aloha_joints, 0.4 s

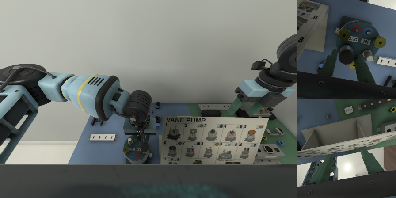R joints 136 71 -116 127 106 -92 54, 324 -330 321, 0 0 -100, -1 -100 0, 60. L joints 98 19 -99 122 -95 82 102, 289 29 183, 0 0 -100, 2 100 0, 38. Torso joints 517. Base. Head 0 46. Camera 93 0 623, 70 0 -72, 0 -100 0
[1.706, 0.331, -1.726, 2.126, -1.651, 1.436, 1.780, 0.34, 2.377, 1.242, -2.021, 2.210, 1.853, -1.604, 0.937, 0.55, 0.517, 0.000, 0.000, 0.000, 0.000, 0.800]

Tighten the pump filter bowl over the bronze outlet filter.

[1.706, 0.332, -1.726, 2.126, -1.651, 1.436, 1.780, 0.23, 2.377, 1.242, -2.021, 2.210, 1.853, -1.604, 0.937, 0.55, 0.517, 0.000, 0.000, 0.000, 0.000, 0.800]
